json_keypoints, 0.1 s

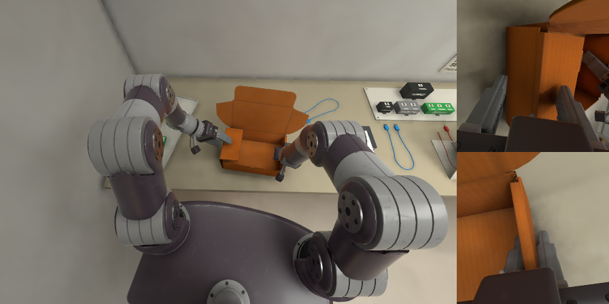R 475 -120 25, 53 -1 -85, 3 -100 3, 15. L 449 137 74, 17 -68 -71, -8 -73 68, 62. Base. Camera 4 15 824, 47 10 -88, 22 -98 0
{"right": {"points": [412.1, -118.9, 127.5, 474.7, -102.7, 24.9, 475.8, -137.8, 26.1]}, "left": {"points": [428.3, 218.5, 159.4, 445.5, 106.9, 101.8, 452.2, 166.6, 46.2]}, "base": [0.0, 0.0, 0.000]}

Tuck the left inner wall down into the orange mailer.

{"right": {"points": [411.3, -118.9, 120.3, 475.2, -104.1, 18.4, 476.1, -138.2, 19.7]}, "left": {"points": [425.0, 195.1, 160.2, 441.7, 84.9, 99.8, 448.1, 145.7, 45.7]}}
